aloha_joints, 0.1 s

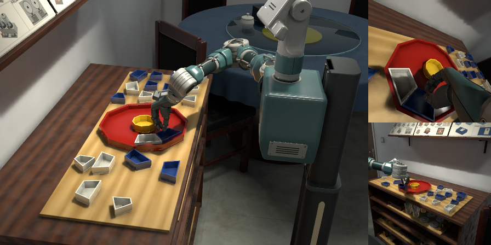R joints 69 68 -79 130 48 -93 100, 445 -238 71, -7 8 -99, 78 -62 -11, 7, tips 14 35 124, 23 57 125, 5 58 125, -10 43 56, -22 42 51. Torso joints 657. Base. Camera 174 1240 944, 11 -86 -49, -99 -14 3
[1.211, 1.180, -1.386, 2.275, 0.836, -1.627, 1.752, 0.08, 0.014, 0.035, 0.124, 0.023, 0.057, 0.125, 0.005, 0.058, 0.125, -0.010, 0.043, 0.056, -0.022, 0.042, 0.051, 0.657, 0.000, 0.000, 0.000]

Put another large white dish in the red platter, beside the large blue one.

[1.256, 1.097, -1.357, 2.255, 0.875, -1.692, 1.727, 0.13, 0.014, 0.033, 0.124, 0.023, 0.061, 0.125, 0.006, 0.061, 0.126, -0.010, 0.041, 0.063, -0.021, 0.040, 0.057, 0.657, 0.000, 0.000, 0.000]
